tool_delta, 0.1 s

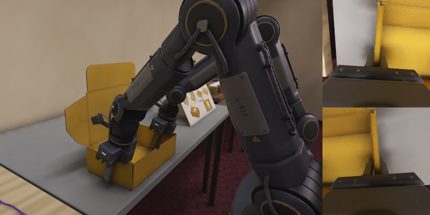R -3 370 777, -27 95 15, 51 1 86, 18. L -129 374 567, -26 95 15, 51 0 86, 13. Base. Camera 396, 1 28 96, 100 -5 0

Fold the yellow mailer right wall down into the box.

R502506499498500499493 L498499509500501500500 B500500500
